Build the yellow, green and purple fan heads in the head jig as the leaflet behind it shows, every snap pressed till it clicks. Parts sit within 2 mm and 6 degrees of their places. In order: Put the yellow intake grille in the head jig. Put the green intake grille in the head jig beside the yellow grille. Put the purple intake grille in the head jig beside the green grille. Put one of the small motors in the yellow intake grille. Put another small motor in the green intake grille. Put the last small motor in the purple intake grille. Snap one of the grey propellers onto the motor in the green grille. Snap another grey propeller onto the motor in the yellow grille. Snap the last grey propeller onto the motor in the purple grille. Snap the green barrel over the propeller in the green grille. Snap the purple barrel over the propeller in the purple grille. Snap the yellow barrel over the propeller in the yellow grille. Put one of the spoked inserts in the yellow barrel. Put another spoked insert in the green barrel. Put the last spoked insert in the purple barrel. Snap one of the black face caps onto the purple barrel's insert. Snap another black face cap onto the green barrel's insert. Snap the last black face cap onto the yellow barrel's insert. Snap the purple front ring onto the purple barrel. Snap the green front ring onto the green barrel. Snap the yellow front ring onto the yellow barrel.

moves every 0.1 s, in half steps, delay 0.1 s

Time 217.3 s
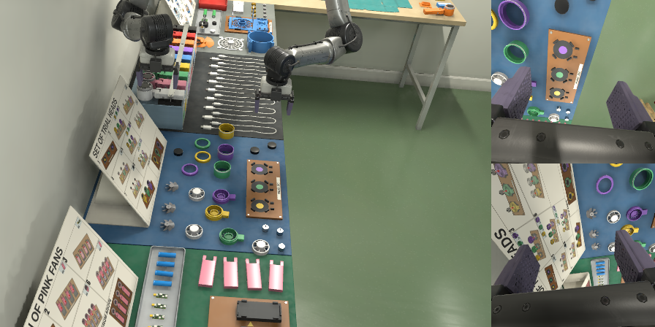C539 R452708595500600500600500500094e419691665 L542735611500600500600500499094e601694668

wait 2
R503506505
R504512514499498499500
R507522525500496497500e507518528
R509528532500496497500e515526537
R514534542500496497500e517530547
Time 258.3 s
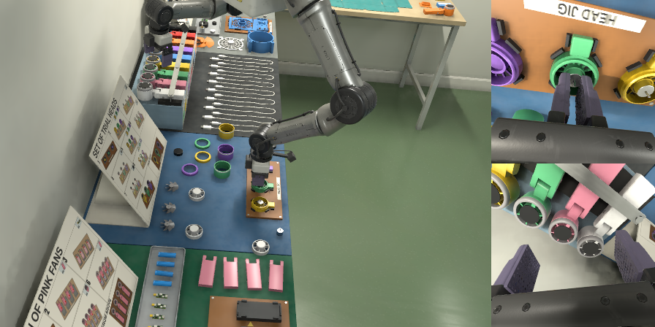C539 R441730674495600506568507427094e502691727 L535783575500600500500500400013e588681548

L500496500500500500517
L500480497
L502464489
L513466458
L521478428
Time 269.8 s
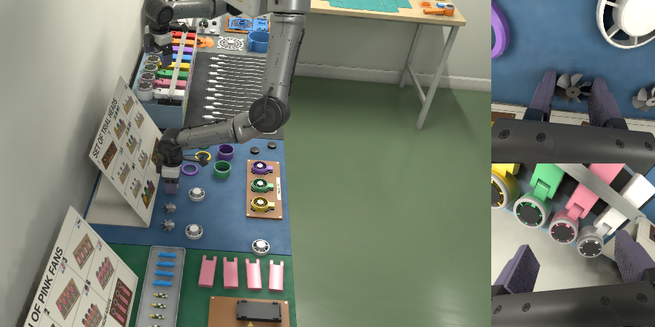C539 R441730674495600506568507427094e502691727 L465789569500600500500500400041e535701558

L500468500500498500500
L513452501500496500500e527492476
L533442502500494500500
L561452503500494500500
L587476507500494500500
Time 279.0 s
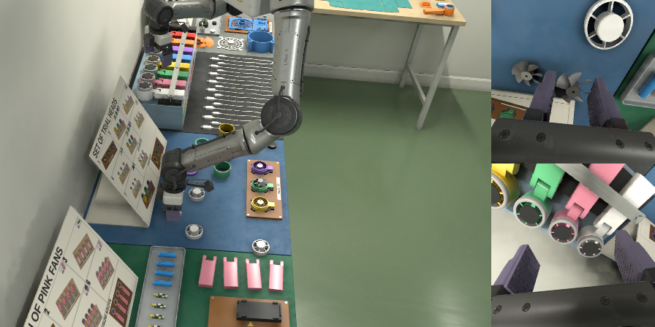C539 R441730674495600505568507427094e502691727 L473777528500600500501500400041e543689536

L603502540
L603500538
L601500536500498500500
L600500538
L600502541501498499500
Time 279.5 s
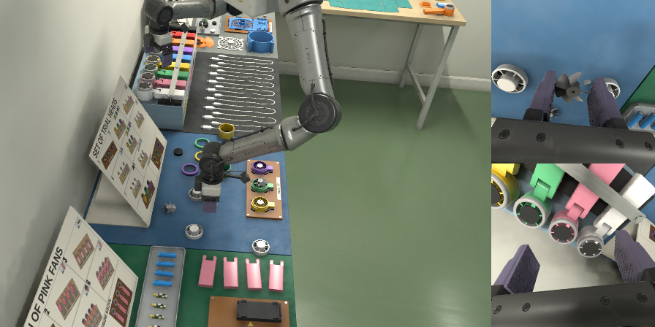C539 R441730674495600505568507427094e502691727 L500776538500600499502499400041e568683536

L599502539
L600500538501498501500
L594502535
L583504530500498500500
L561508525
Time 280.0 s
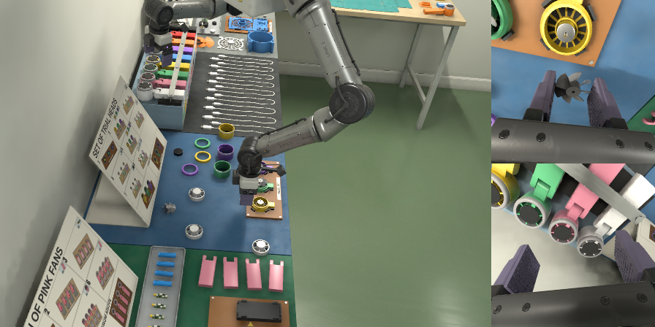C539 R441730674495600505568507427094e502691727 L527776549500600500504500400041e586674538

L539512516
L520510507
L507506504
hold
L500500500
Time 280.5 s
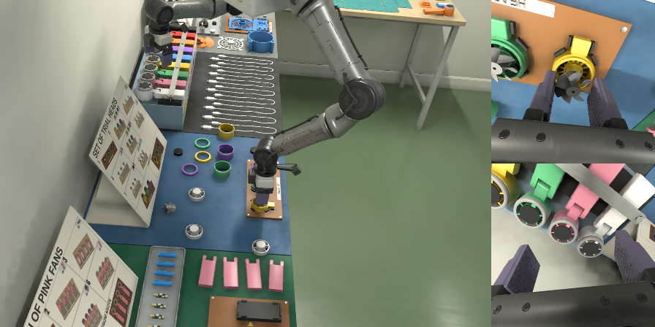C539 R441730674495600506568507427094e502691727 L537778553500600500504500400041e591672540

hold
L499502499
L499508499
L500512500
L500514500
L500514500
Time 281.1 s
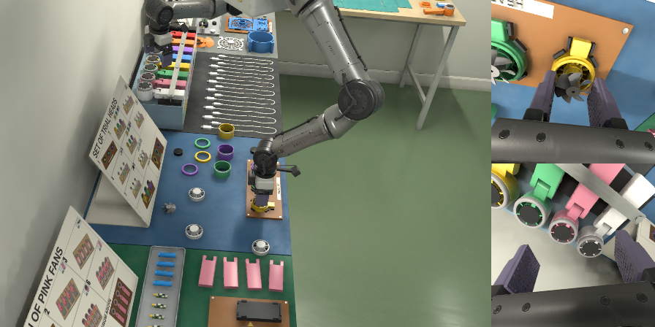C539 R441730674495600506568507427094e502691727 L537780553500600500504500400041e590673541

L500512500e491506498
L500512500
L500512500
L500514500
L500514500
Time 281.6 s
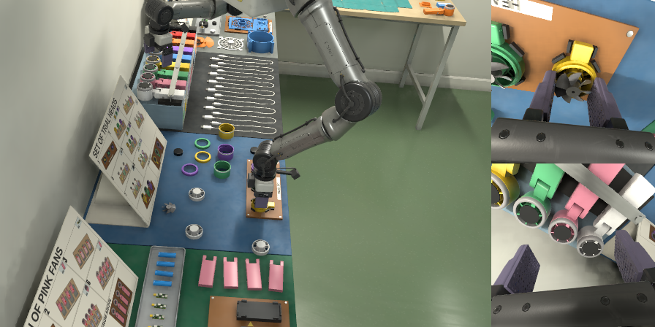C539 R441730674495600506568507427094e502691727 L537782553500600500504500400041e589674541

hold
hold
L500506500
L500502500500500500510
L500500500500500500509
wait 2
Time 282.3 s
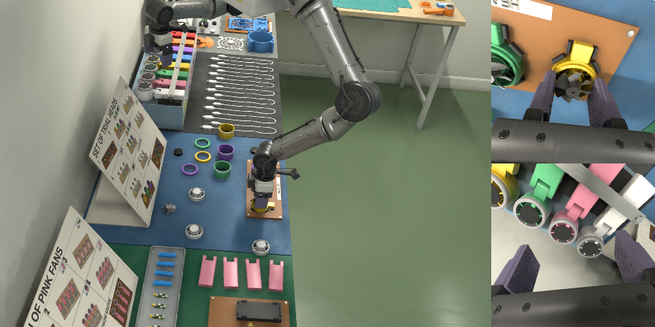C539 R441730674495600506568507427094e502691727 L537782553500600500504500400041e589674541

hold
hold
L500496500500500500506
L497478500
L486462498
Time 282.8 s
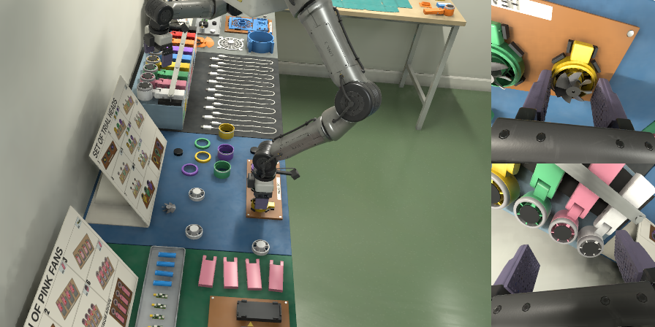C539 R441730674495600506568507427094e502691727 L537782553500600500504500400050e589674541

L450466493
L411480488
L390490488
L390496488
L392500487
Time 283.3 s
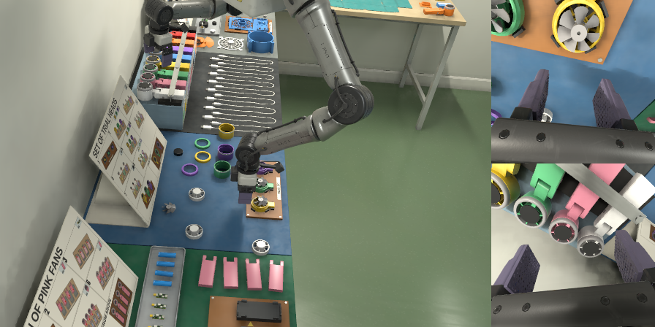C539 R440730674495600506568507427094e502691727 L520775551500600500504500400056e583677539

L389502487
L389500487
L392500487
L392500487
L392500487
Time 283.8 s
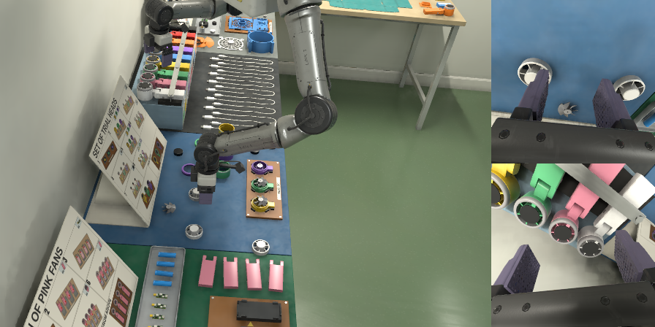C539 R441730674495600506568507427094e502691727 L491775547500600500504500400056e561688540

L401504488
L417510491
L446516495
L471518496
L491512498
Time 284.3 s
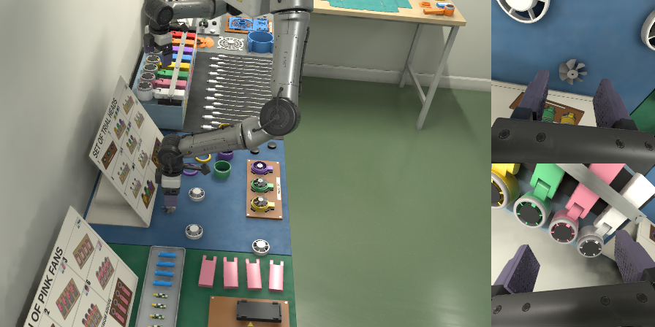C539 R440730674495600506568508427094e502691727 L467777544500600500504500400056e540694544

hold
hold
hold
L500518500
L499534499
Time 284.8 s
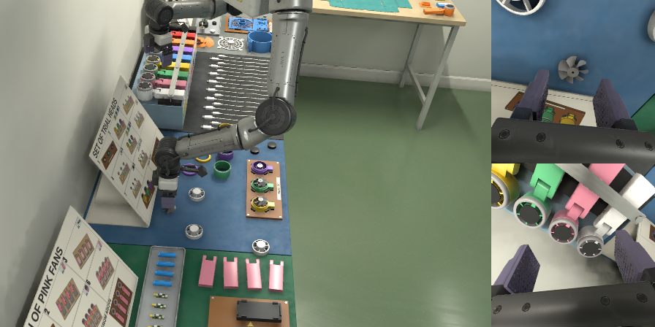C539 R441730674495600506568507427094e502691727 L466779544500600500504500400056e538694544

L499540501
L499536501
L500526500
L499516499
hold
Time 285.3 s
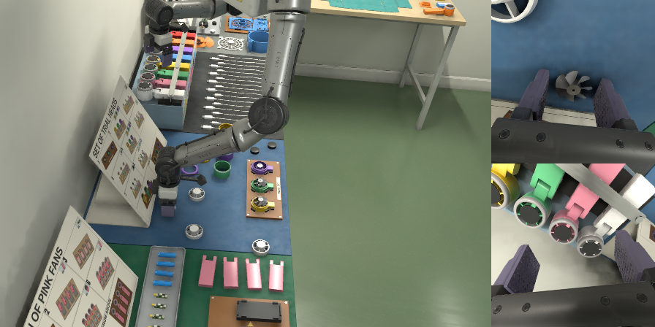C539 R441730674495600506568507427094e502691727 L465788544500600500504500400056e534696548

L500502500
hold
L501500501500500500460
L500500500500500500460
L500500500500500500460
L500500500500500500460
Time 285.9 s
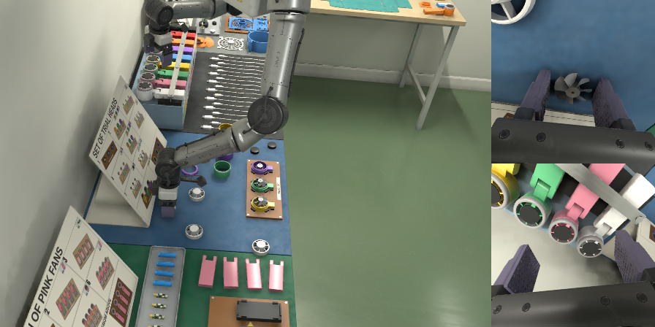C539 R441730674495600506568507427094e502691727 L466789544500600500504500400049e533697549

L500500500500500500460
L500500500500500500490
L500486500500500500490
L500464500500502500490
L512450508500504500500
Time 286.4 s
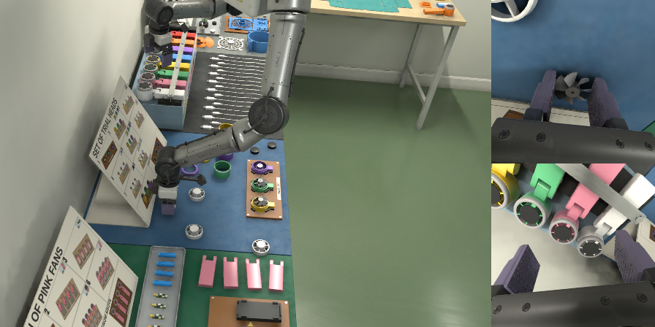C539 R440730674495600506568507427094e502691727 L465787544500600500504500400042e534696548

L534444522500504500500e555484471
L559454542500506500500
L579478556501506499500
L586496566501506499500
L588502570501506499500
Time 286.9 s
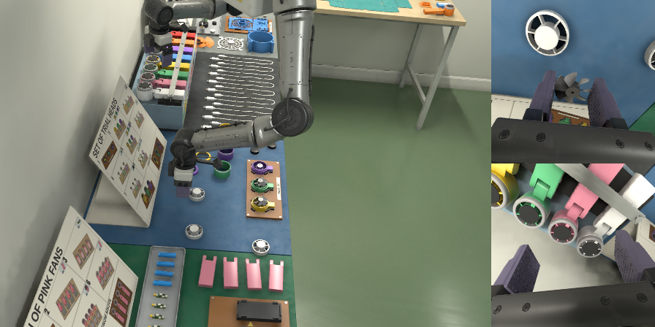C539 R441730674495600505568507427094e502691727 L479776554500600500499500400042e549693543

L589502568500506500500
L589500565500506500500
L589500565500506500500
L586502566500506500500
L586502566500506500500
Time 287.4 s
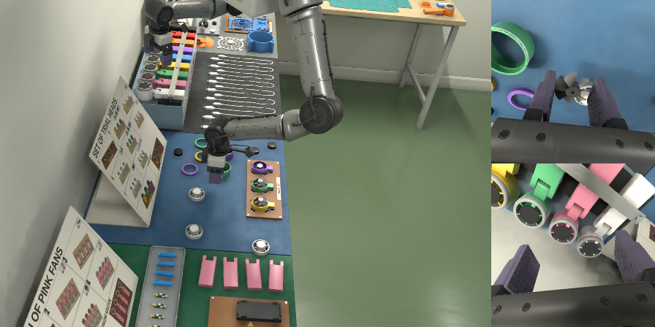C539 R441730674495600506568507427094e502691727 L502776572500600500494500400042e569691547

L589500565501506499500
L589500565501506499500
L588500564500506500500e549482517
L582502562500506500500
L573504554500506500500
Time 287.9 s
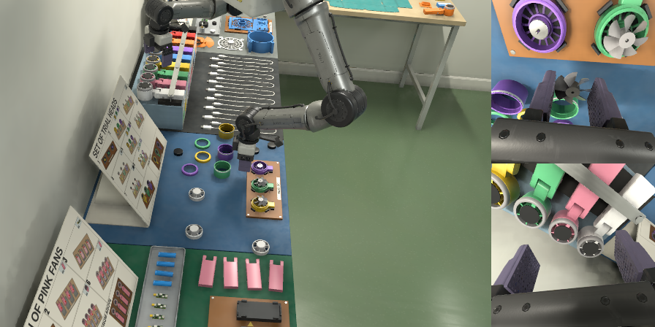C539 R441730674495600506568507427094e502691727 L526776589500600500488500401042e584686553

L558508543500506500500
L537512527500506500500
L516510515
L504504504
hold
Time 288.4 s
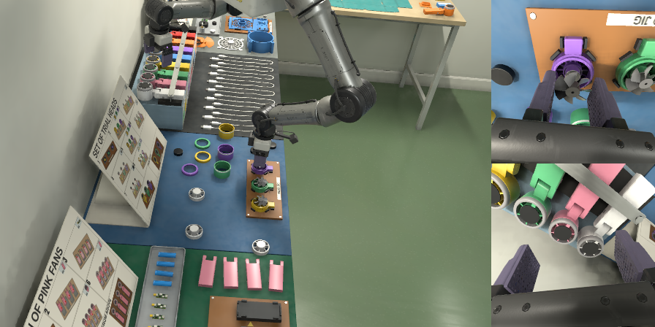C539 R441730674495600506568507427094e502691727 L537778598500600500484500401042e590685557

hold
L500508500
L500514500
L499512499
L500510497
L500510500
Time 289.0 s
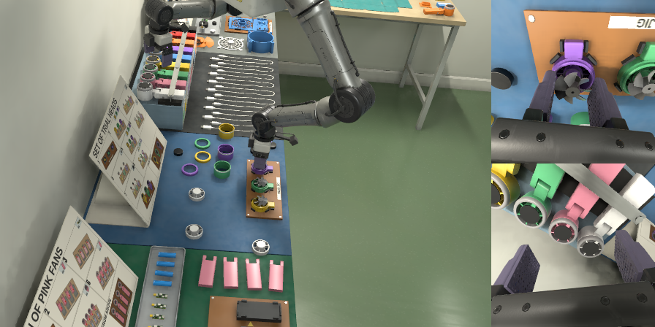C539 R441730674495600506568507427094e502691727 L537780598500600500484500401042e590685558

L500510500
L500510500
L500510500
L500512500
L500514500
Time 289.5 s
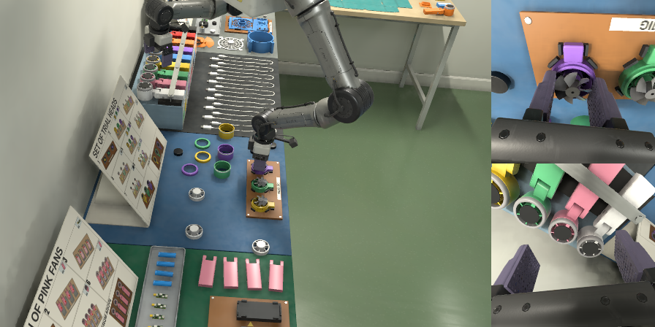C539 R441730674495600506568507427094e502691727 L537782598500600500484500401042e589686559

L500516500
hold
hold
L500508500
L500502500500500500510
L500502500500500500508
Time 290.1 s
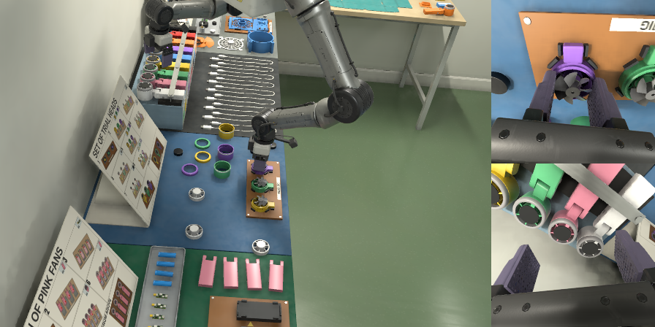C539 R441731674495600506568507427094e502691727 L537782598500600500484500401042e589686559

hold
hold
hold
hold
L500496500500500500521
